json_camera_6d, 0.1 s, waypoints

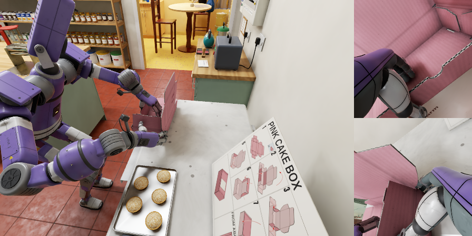R -105 45 759, 1 -32 95, 91 39 12, 96, tips 15 -7 124, 21 107 124, 5 109 125, -12 107 122. L -141 -16 936, 4 78 62, -94 -17 28, 62, tips 15 -7 124, 20 -85 125, 4 -83 124, -12 -77 122. Base. Camera 593, 0 -78 -63
{"right": {"position": [-0.105, 0.045, 0.759], "rotation": [0.413, -0.861, -0.296, 0.911, 0.394, 0.124], "gripper": 0.096, "thumb": [0.015, -0.007, 0.124], "index": [0.021, 0.107, 0.124], "middle": [0.005, 0.109, 0.125], "ring": [-0.012, 0.107, 0.122]}, "left": {"position": [-0.141, -0.016, 0.936], "rotation": [-0.325, 0.599, -0.732, -0.945, -0.172, 0.279], "gripper": 0.062, "thumb": [0.015, -0.007, 0.124], "index": [0.020, -0.085, 0.125], "middle": [0.004, -0.083, 0.124], "ring": [-0.012, -0.077, 0.122]}, "base": [0.000, 0.000, 0.000]}

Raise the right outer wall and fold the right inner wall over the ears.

{"right": {"position": [-0.105, 0.037, 0.782], "rotation": [0.475, -0.868, -0.146, 0.850, 0.496, -0.180], "gripper": 0.095, "thumb": [0.016, -0.008, 0.123], "index": [0.022, 0.106, 0.124], "middle": [0.004, 0.105, 0.126], "ring": [-0.012, 0.107, 0.122]}, "left": {"position": [-0.143, -0.006, 0.945], "rotation": [-0.327, 0.599, -0.731, -0.945, -0.197, 0.261], "gripper": 0.058, "thumb": [0.015, -0.010, 0.124], "index": [0.021, -0.082, 0.125], "middle": [0.004, -0.082, 0.126], "ring": [-0.012, -0.077, 0.122]}, "base": [0.000, 0.000, 0.000]}
